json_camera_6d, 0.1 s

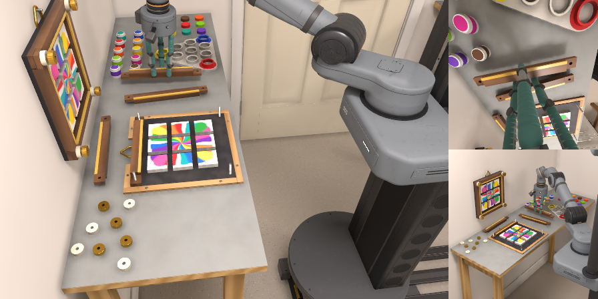R -200 -255 1195, -7 70 71, 82 -37 45, 38. Camera 700, 0 -72 -69
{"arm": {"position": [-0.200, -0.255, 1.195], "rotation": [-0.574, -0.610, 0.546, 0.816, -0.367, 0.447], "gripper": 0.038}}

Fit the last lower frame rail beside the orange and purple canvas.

{"arm": {"position": [-0.181, -0.259, 1.157], "rotation": [-0.672, -0.550, 0.496, 0.738, -0.442, 0.510], "gripper": 0.028}}
